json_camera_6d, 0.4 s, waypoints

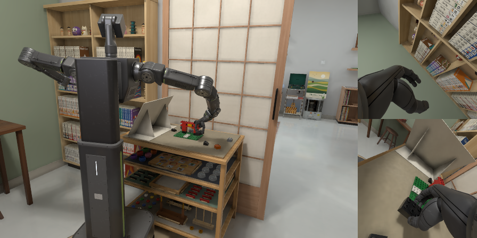R 146 89 1616, -2 97 25, -77 -17 61, 26, tips 13 19 104, 20 58 106, 5 58 105, -8 33 50, -18 33 45. L -886 -259 1802, -36 52 78, 32 85 -42, 41, tips 13 -12 104, 20 -66 105, 5 -66 105, -8 -33 55, -18 -33 50. Base. Camera 578, 3 -97 -25
{"right": {"position": [0.146, 0.089, 1.616], "rotation": [-0.634, 0.183, -0.752, -0.773, -0.173, 0.610], "gripper": 0.026, "thumb": [0.013, 0.019, 0.104], "index": [0.020, 0.058, 0.106], "middle": [0.005, 0.058, 0.105], "ring": [-0.008, 0.033, 0.050], "little": [-0.018, 0.033, 0.045]}, "left": {"position": [-0.886, -0.259, 1.802], "rotation": [0.879, -0.095, 0.467, 0.316, 0.851, -0.420], "gripper": 0.041, "thumb": [0.013, -0.012, 0.104], "index": [0.020, -0.066, 0.105], "middle": [0.005, -0.066, 0.105], "ring": [-0.008, -0.033, 0.055], "little": [-0.018, -0.033, 0.050]}, "base": [0.000, 0.000, 0.000]}

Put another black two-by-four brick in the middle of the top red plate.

{"right": {"position": [0.133, 0.026, 1.635], "rotation": [-0.847, 0.112, -0.519, -0.531, -0.222, 0.818], "gripper": 0.011, "thumb": [0.016, 0.047, 0.095], "index": [0.018, 0.042, 0.101], "middle": [0.005, 0.044, 0.099], "ring": [-0.008, 0.033, 0.048], "little": [-0.017, 0.033, 0.043]}, "left": {"position": [-0.886, -0.259, 1.802], "rotation": [0.879, -0.096, 0.467, 0.316, 0.850, -0.421], "gripper": 0.041, "thumb": [0.013, -0.012, 0.104], "index": [0.020, -0.066, 0.105], "middle": [0.005, -0.066, 0.105], "ring": [-0.008, -0.033, 0.055], "little": [-0.017, -0.032, 0.050]}, "base": [0.000, 0.000, 0.000]}
